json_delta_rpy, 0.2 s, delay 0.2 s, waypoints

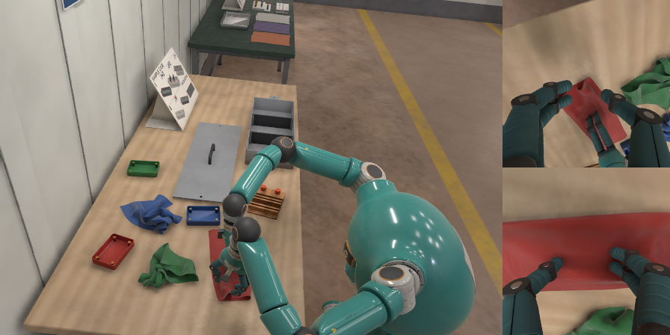R 548 19 18, 0 0 -100, -22 98 0, 66, tips 0 -42 146, 12 41 146, -12 41 147. L 540 199 112, 17 -6 -98, 92 -34 18, 40, tips 0 29 145, 12 -28 146, -12 -28 146. Base. Camera 495 975 1087, 1 -81 -58, -99 -7 8

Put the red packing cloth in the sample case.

{"right": {"position": {"x": 0.1, "y": -0.4, "z": -1.6}, "rotation": {"roll": -0.3, "pitch": 0.0, "yaw": 0.0}, "grip": 0.41, "thumb": {"thumb_x": 0.0, "thumb_y": 7.8, "thumb_z": 0.0}, "index": {"index_x": 0.0, "index_y": -7.2, "index_z": 0.0}, "middle": {"middle_x": 0.0, "middle_y": -7.3, "middle_z": 0.0}}, "left": {"position": {"x": 0.3, "y": -0.2, "z": -0.3}, "rotation": {"roll": 0.1, "pitch": -0.2, "yaw": -0.1}, "thumb": {"thumb_x": 0.0, "thumb_y": 0.1, "thumb_z": 0.0}, "index": {"index_x": 0.0, "index_y": 0.1, "index_z": 0.0}, "middle": {"middle_x": 0.0, "middle_y": -0.8, "middle_z": 0.1}}, "base": {"forward": 0.1, "left": 0.5, "turn_left": 0.0}}
